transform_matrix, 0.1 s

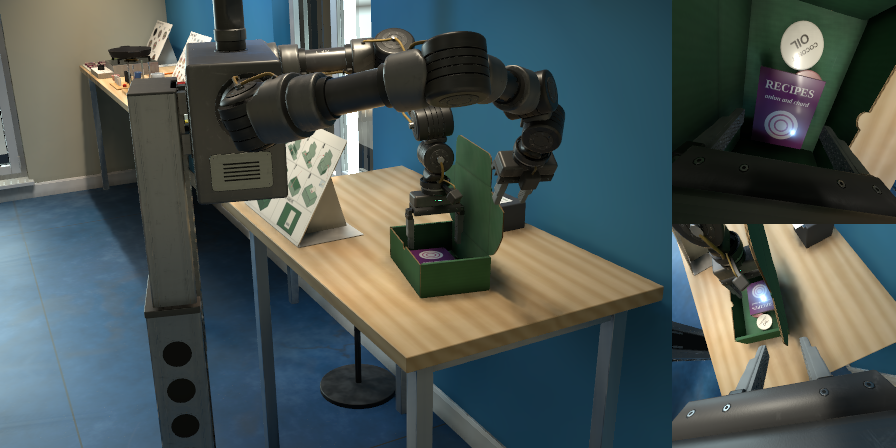R 581 -204 243, -4 57 -82, 100 1 -3, 44. L 495 28 69, 0 0 -100, -100 -2 0, 105. Base. Camera -18 -1619 739, 16 93 -34, 98 -18 -3
right matrix: 0.007 0.999 -0.035 0.581 0.820 0.014 0.573 -0.204 0.573 -0.033 -0.819 0.243; gripper: 0.044
left matrix: 0.020 -1.000 0.003 0.495 -1.000 -0.020 -0.003 0.028 0.003 -0.003 -1.000 0.069; gripper: 0.105
base: 0.000 0.000 0.000

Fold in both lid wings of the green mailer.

right matrix: 0.007 0.999 -0.035 0.580 0.820 0.014 0.572 -0.204 0.573 -0.032 -0.819 0.243
left matrix: 0.020 -1.000 0.001 0.492 -1.000 -0.020 -0.002 0.041 0.002 -0.001 -1.000 0.126
